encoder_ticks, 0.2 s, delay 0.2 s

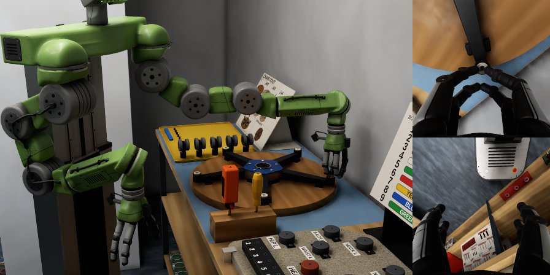R joints -5 -66 69 111 118 151 33, 267 -180 52, 0 0 -100, 0 100 0, 126, tips 18 -74 147, 18 74 147, -18 74 147, -18 -74 147. L joints 31 55 26 12 38 -110 -94, 625 508 85, 5 -2 -100, 15 99 -1, 8, tips 18 12 145, 18 -12 145, -18 -7 145, -18 5 145. Torso joints 663. Base. Camera 1048 -1172 782, -46 83 -32, 87 49 -1
1990,1298,2834,3306,3386,3762,2421,126,18,-74,147,18,74,147,-18,74,147,-18,-74,147,2397,2673,2342,2180,2478,801,978,8,18,12,145,18,-12,145,-18,-7,145,-18,5,145,663,0,0,2048

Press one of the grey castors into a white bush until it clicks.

1990,1298,2834,3306,3386,3762,2420,126,18,-74,147,18,74,147,-18,74,147,-18,-74,147,2398,2672,2369,2170,2490,778,990,31,18,24,147,18,-24,147,-18,-23,147,-18,23,147,663,0,0,2048
